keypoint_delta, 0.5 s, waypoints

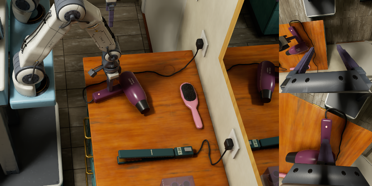R 0 1594 1113, 0 100 0, -43 0 90, 0. L -13 1402 1336, 0 100 0, -15 0 99, 80. Camera 2510, 6 82 56, 100 -8 0

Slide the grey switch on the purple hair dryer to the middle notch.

R498464499516501464482501536 L500500500
